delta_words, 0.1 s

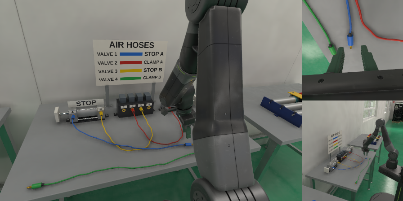R 201 496 630, 25 97 5, -20 0 98, 32. Base. Camera 1423, 4 47 88, 100 -7 0

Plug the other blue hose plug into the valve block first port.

R right 16 down 8 near 2 cw 3 B500500500
